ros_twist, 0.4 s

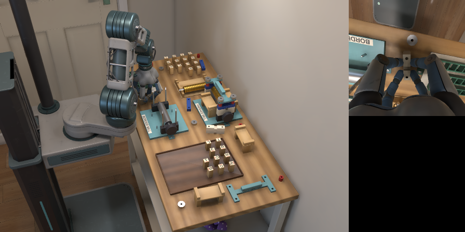R 365 178 35, 0 0 -100, 56 83 0, 28, tips 0 -23 156, 23 0 156, 0 23 156, -23 0 156. Base. Camera 73 -1135 1141, 23 70 -68, 95 -31 0

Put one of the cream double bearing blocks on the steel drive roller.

twist: {linear: {x: 0.006, y: -0.013, z: 0.088}, angular: {x: 0.00, y: 0.00, z: -0.02}}
gripper: {position: 0.011}
thumb: {thumb_x: 0.000, thumb_y: 0.015, thumb_z: -0.010}
index: {index_x: -0.020, index_y: 0.000, index_z: -0.012}
middle: {middle_x: 0.000, middle_y: -0.020, middle_z: -0.012}
ring: {ring_x: 0.021, ring_y: 0.000, ring_z: -0.015}
cmd_vel: {linear: {x: 0.000, y: 0.000}, angular: {z: 0.000}}
